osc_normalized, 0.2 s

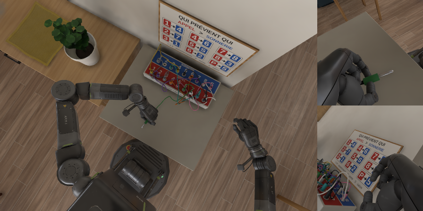R 611 -172 198, 34 72 -60, 25 55 80, 10, tips 17 29 106, 18 65 108, 6 43 74, -10 41 66, -21 39 60. L 352 162 43, -30 -2 -95, -8 100 0, 1, tips 18 -36 105, 18 -58 107, 6 -45 62, -10 -42 56, -22 -41 51. Base. Camera 339 71 1050, 12 10 -99, 64 -77 0

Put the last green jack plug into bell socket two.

[0.000, 0.000, 0.000, 0.000, 0.000, 0.000, 0.78, 0.000, 0.000, 0.000, 0.000, 0.000, 0.000, 0.000, 0.000, 0.000, 0.000, 0.000, 0.000, 0.000, 0.000, 0.000, 0.118, 0.058, 0.144, 0.025, -0.183, 0.119, 1.00, -0.001, 0.013, 0.003, -0.002, -0.010, 0.004, 0.000, 0.000, 0.000, -0.006, -0.008, -0.002, 0.000, 0.000, 0.000, 0.000, 0.000, 0.000]
